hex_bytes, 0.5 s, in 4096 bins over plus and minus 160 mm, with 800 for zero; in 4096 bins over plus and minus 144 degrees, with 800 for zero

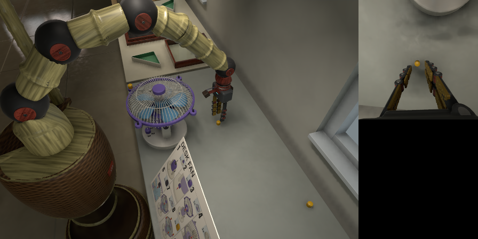R 154 858 787, 0 100 0, -43 0 91, 40. Base. Camera 1684, -3 75 66, 100 5 0

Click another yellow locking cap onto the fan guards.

7FF7D49988047FA800F23800800800
